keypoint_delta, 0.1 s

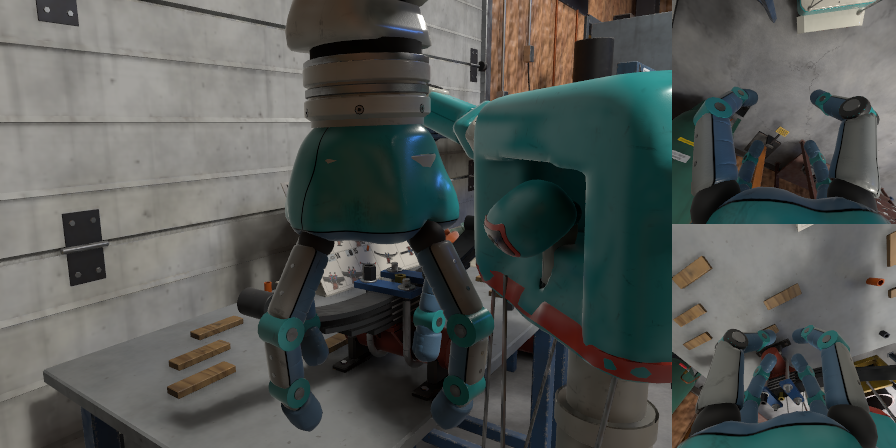R 0 132 1015, 0 100 0, 94 0 -35, 29, tips 0 -21 123, 22 0 124, 0 22 123, -22 0 123. L 16 122 252, 1 100 1, 72 -1 69, 77, tips 0 45 123, 45 0 123, 0 -45 123, -45 0 123. Base. Camera 381, 0 17 98, 100 3 0

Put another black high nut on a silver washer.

R503500501503500498495500501t500500500i500500500m500500500r500500500 L502500501496500497502499503t500500500i500500500m500500500r500500500 B487503467
